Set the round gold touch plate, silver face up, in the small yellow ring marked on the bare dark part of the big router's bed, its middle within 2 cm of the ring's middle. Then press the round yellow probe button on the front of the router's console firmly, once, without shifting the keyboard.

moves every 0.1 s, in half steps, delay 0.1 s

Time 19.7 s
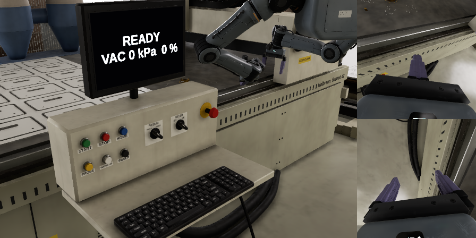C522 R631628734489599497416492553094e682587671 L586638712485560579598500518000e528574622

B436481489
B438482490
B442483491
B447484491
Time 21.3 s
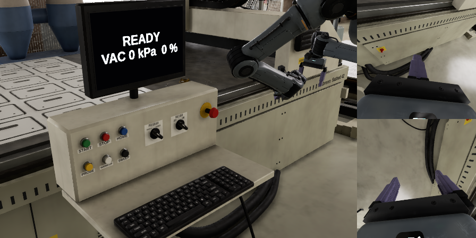C522 R657628674489599498417492555094e710587606 L612638653487560579599500517000e555575563

B454527560
B449529566
B446530570
B446530570
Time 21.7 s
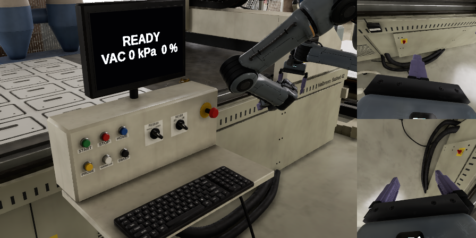C522 R624628643489599495408492538094e691587589 L583638614472560575594500535000e546575519

B449529567
B454527561
B461523553
B469518542
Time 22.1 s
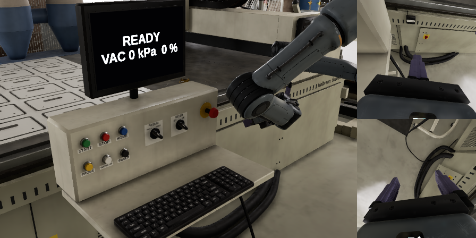C522 R596628605491599493402492519094e672587566 L563638568457560568585500553000e545574467

B479512528
B490506514
hold
hold
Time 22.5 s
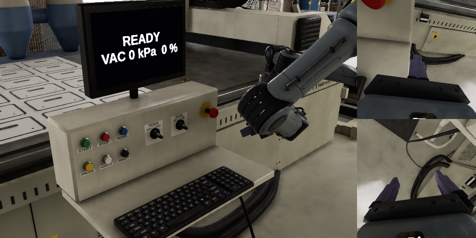C522 R589629590491599493401492511094e666587554 L558638551452560565581500559000e548574443

hold
hold
hold
hold
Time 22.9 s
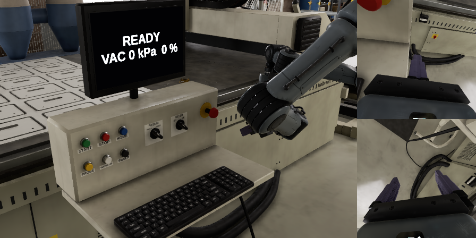C522 R589628591491599493401492512094e666587554 L558638552452560565581500559000e548575444

hold
hold
L483498486500498500500
L466496471500494500500
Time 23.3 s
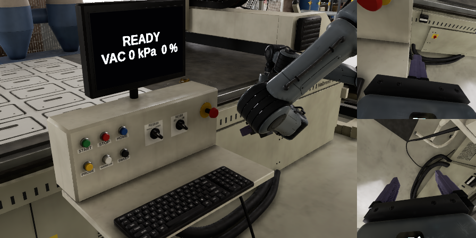C522 R589628591491599493401492512094e666587554 L558638552452560565580500559000e548575444

L449494455501492502500
L437494445501490502500
L427494437502488500500
L420492433502488500500
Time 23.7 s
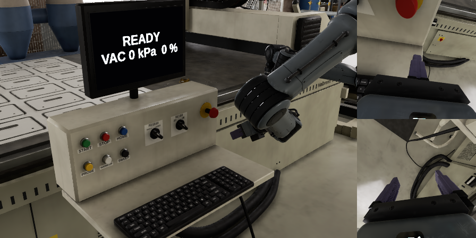C522 R589628591491599493401492512094e666587554 L545637541447559562576500565000e545568436

L419492428500486502500
L421490429501486502500
L421492429501488502500
L419492428501488502500
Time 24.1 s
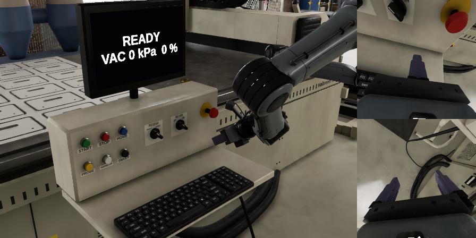C522 R589628591491599493401492512094e666587554 L528635525441557557569500572000e542556425

L418492430501486502500
L418492430500486500500
L421492429500486500500
L419492428501486502500
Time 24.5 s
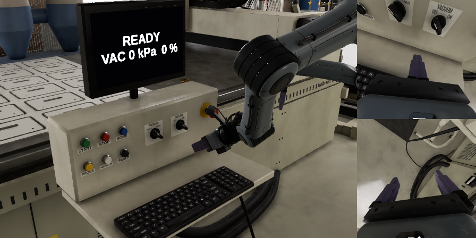C522 R589628591491599493401492512094e666587554 L509633509435556551562501579000e541544417

L421492429501486502500
L421492429501488502500
L421492429501488502500
L421492429500486502500
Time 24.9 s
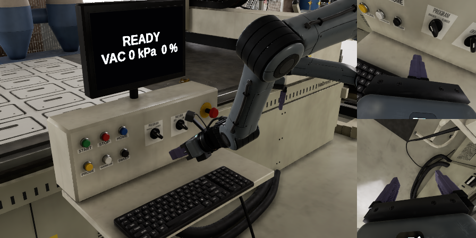C522 R589628591491599493401492512094e666587554 L492631493429554545553500585000e541535413

L421492429500486500500
L421492429502486500500
L419490428501486502500
L422492431500488502500
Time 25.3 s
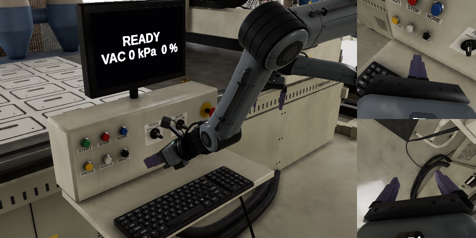C522 R589628591491599493401492512094e666587554 L474630477424554537544500590000e542529411

L429492435500488502500
L438494443501490502500
L451496455502492500500
L466498469500494500500
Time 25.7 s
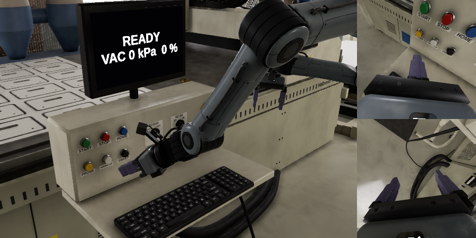C522 R589628591491599493401492512094e666587554 L459628463421552531537500593000e542527410

L482498483
L495498497500498500500
L500500500
hold
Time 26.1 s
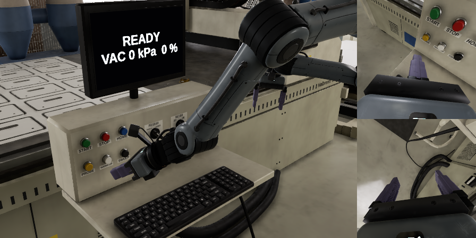C522 R589628591491599493401492512094e666587554 L455628460420552529534500594000e542528411

L498502501
L484506508
L468512515
L456516520
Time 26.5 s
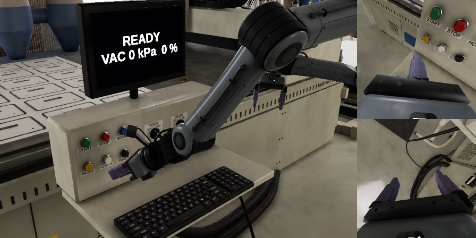C522 R589628591491599493401492512094e666587554 L452629461420552529534500594000e541529411

L451518525
L452516527
L458512527e490536533
L467506525
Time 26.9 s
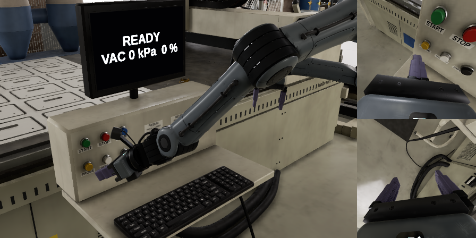C522 R589628591491599493401492512094e666587554 L442633467420552529534500594000e540539416

L476500523
L486500517
L489500512
L491500510
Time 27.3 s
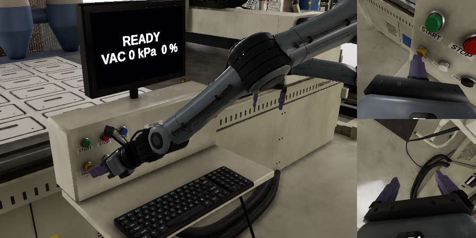C522 R589628591491599493401492512094e666587554 L437633471420552529534500594000e539543421

L489500510
L489500510
L489498510
L489500510
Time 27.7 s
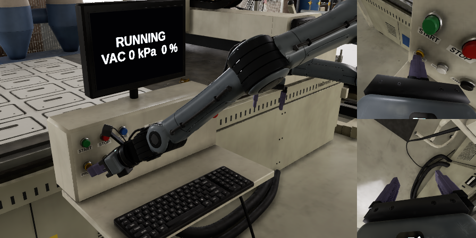C522 R589628591491599493401492511094e666587554 L436633473420552529534500594000e539544423

hold
L503498495
L520496478500500500540
L540490463500500500540
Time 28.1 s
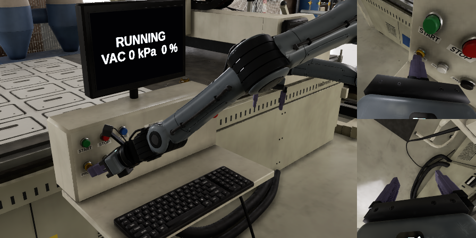C522 R589628591491599493401492512094e666587554 L437633472420552529534500594000e539544422

L558484450500500500540
L569476445499500496540
L573470448498500493540
L567470455496500493540
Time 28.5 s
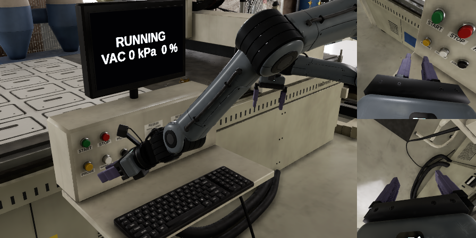C522 R589628591491599493401492512094e666587554 L450628461421554529534500594038e541532413

L559474463498500493540
L546480472499500494535
L531484481499502496500
L515490491
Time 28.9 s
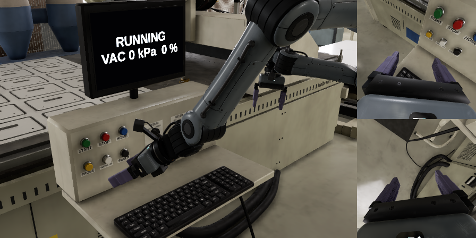C522 R589628591491599493401492512094e666587554 L462623454424558528534500594094e543518408

L505498497
hold
hold
hold
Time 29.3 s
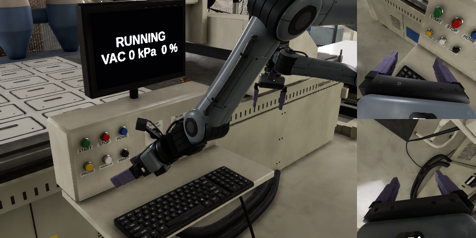C522 R589628591491599493401492512094e666587554 L463622453424559528535500594094e544515407

hold
hold
hold
hold
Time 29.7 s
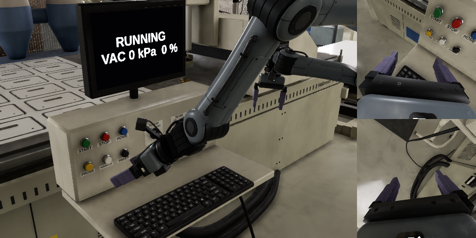C522 R589628591491599493401492512094e666587554 L463622453424559528535500594094e544515407

hold
hold
hold
hold
